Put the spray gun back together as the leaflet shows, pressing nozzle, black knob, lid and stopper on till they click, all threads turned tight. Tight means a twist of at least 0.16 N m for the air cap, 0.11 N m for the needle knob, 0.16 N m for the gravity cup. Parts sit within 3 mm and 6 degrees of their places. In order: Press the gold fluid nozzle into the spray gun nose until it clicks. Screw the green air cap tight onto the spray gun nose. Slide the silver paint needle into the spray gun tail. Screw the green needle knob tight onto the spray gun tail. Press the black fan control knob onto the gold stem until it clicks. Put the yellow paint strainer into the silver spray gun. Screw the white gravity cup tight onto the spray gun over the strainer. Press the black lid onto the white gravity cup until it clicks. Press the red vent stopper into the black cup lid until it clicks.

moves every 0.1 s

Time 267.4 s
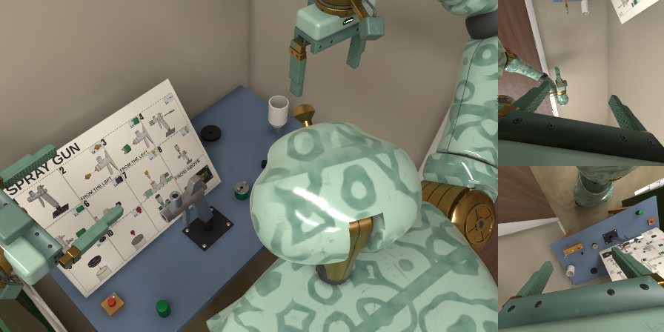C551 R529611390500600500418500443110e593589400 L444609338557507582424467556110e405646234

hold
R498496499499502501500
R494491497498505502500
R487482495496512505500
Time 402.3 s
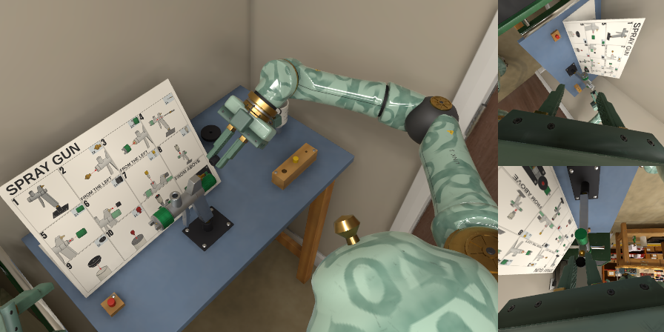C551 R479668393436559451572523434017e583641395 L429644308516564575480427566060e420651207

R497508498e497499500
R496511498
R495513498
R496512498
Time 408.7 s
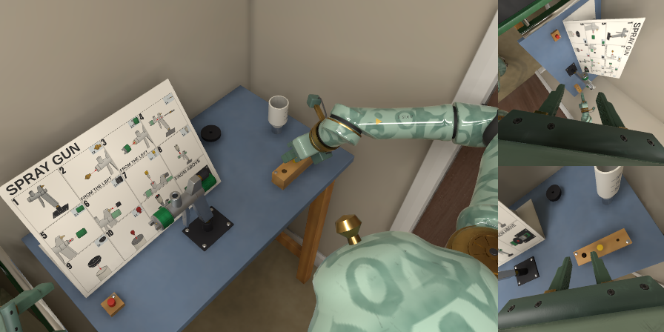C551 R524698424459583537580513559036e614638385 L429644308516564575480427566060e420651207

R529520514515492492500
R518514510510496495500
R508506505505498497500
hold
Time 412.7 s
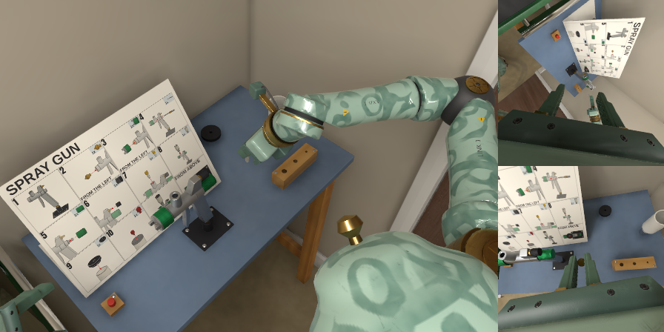C551 R493668400453581535559500581014e590627393 L429644308516564575481427566060e420651207

R467479461500494500500
R468481459500494501500
R469483457500495501500
R469487459500497500500e457483495
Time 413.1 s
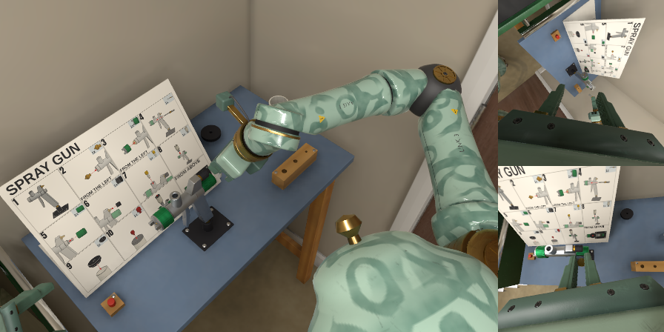C551 R480660383450581531553500585014e574621394 L429644308516564575480427566060e420651207

R468494462
R471501470
R479506483
R488506494
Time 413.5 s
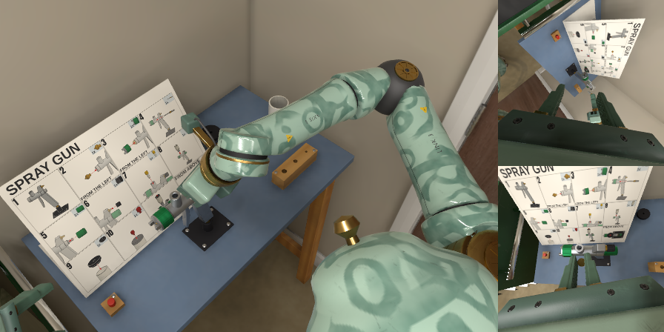C551 R468660371450581531552500585014e558617391 L429644307516564575480427566060e420651207

hold
hold
hold
R499500501
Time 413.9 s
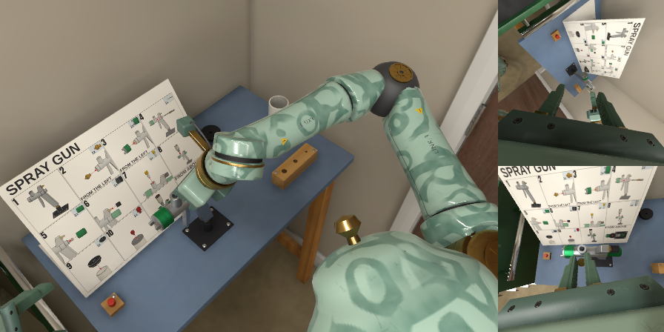C551 R467660370450581530552500585014e557618391 L429644308516564575480427566060e420651207

R497501502
R494501505
R491501507
R488501508
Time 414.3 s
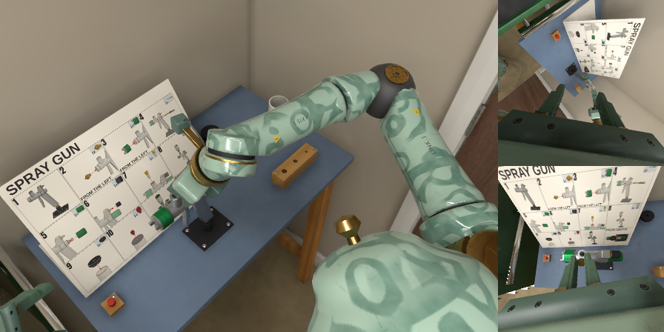C551 R463661373450581530552500586014e555619390 L429644308516564575480427566060e420651207

R487501508500500501500
R489501507
R493501505
R497503502
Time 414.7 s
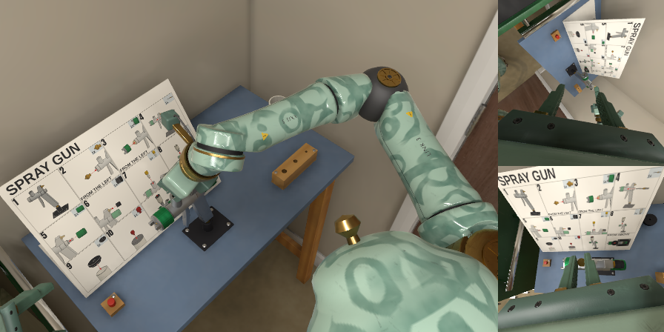C551 R459662375449581530552501586014e553620390 L429644308516564575480427566060e420651207

R499504500
R500505500
R501506500
R501506500
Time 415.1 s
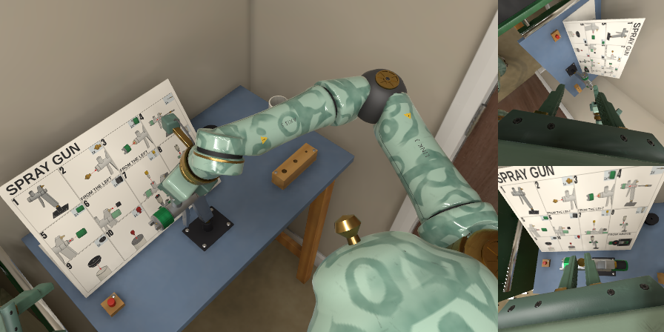C551 R459664375449581530552501585014e552621390 L429644308516564575480427566060e420651207

R500505500
R500503500
hold
hold
hold
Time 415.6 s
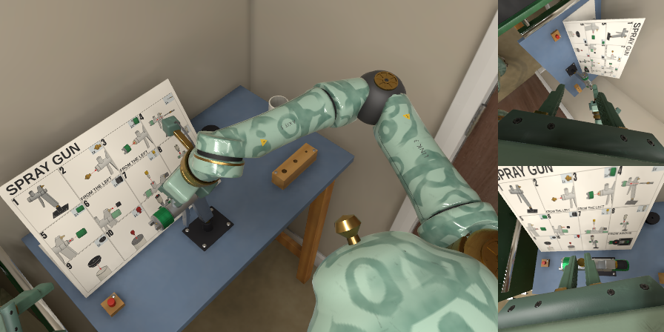C551 R459665375449581530552501585014e552622390 L429644308516564575480427566060e420651207

R500503500
R500507500
R500509500
R501508499
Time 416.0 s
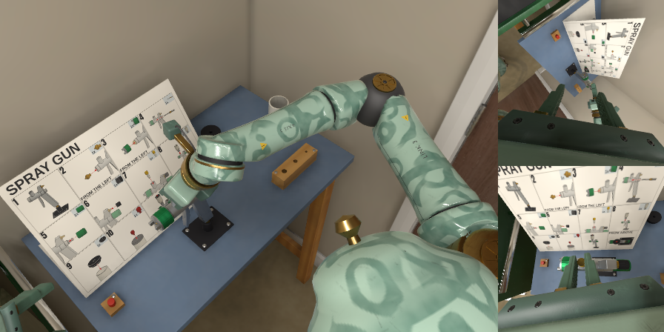C551 R459668375449580530552500586014e552623390 L429644308516564575480427566060e420651207

R501507499
R500506500
R500505500
hold
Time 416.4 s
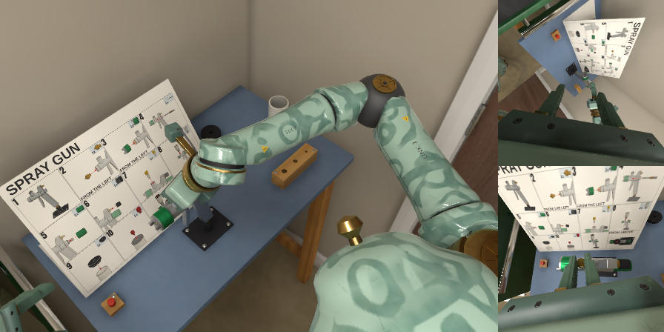C551 R459669375448580531552500585014e552624391 L429644307516564575481427566060e420651207

hold
R500505500499500499517
hold
hold
hold
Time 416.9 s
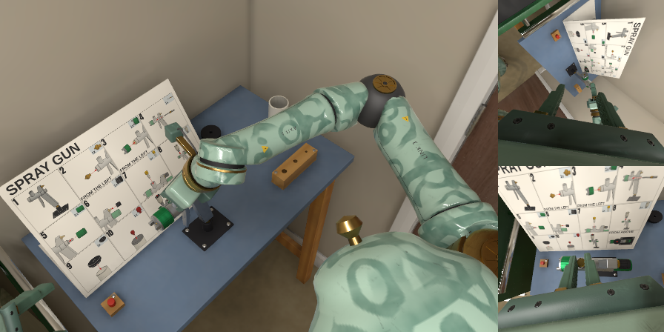C551 R459669375448580531552501585014e552624391 L429644307516564575480427566060e420651207

hold
R499503500500500499500
hold
hold
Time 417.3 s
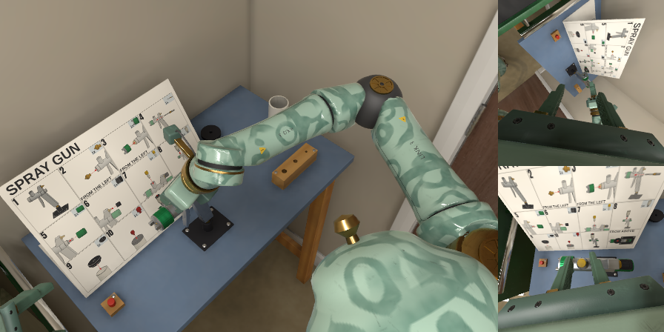C551 R459670375449581530552500585031e552625390 L429644308516564575480427566060e420651207

R501499500
hold
hold
hold
R502497499500500500540
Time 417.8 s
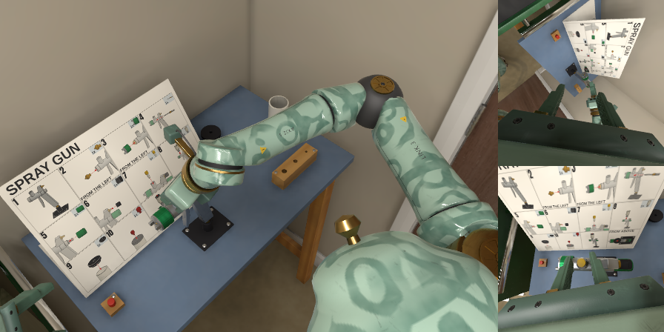C551 R459670375449581530552500585031e552625390 L429644308516564575480427566060e420651207

R504493498500500500540
R508487495500500500524
R513482495
R517480496499500499500
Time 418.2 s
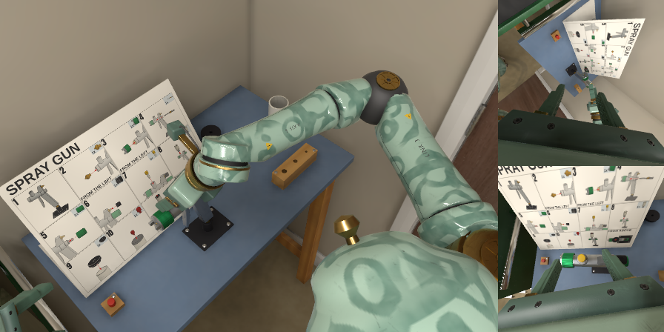C551 R462665374449581530552500586076e554622391 L429644308516564575480427566060e420651207

R519480501498500497500
R516485506498500497500
R511489509498500497500
R506495506
